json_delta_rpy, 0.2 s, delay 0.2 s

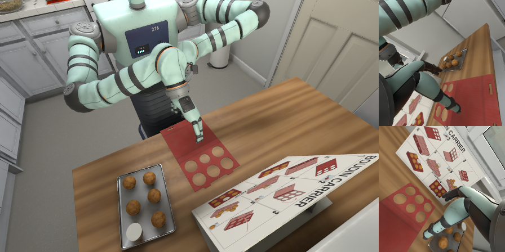R 593 -60 204, -11 0 -99, 99 0 -11, 81, tips 13 -10 103, 18 89 104, 3 90 105. L 437 -27 150, 29 -16 -94, -60 73 -31, 81, tips 13 10 103, 18 -89 104, 3 -90 105. Base. Camera 890 -211 629, -56 27 -78, 49 87 -5

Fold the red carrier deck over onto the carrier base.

{"left": {"position": {"x": -1.1, "y": -0.1, "z": -1.2}, "rotation": {"roll": 0.7, "pitch": -0.5, "yaw": -0.5}}}
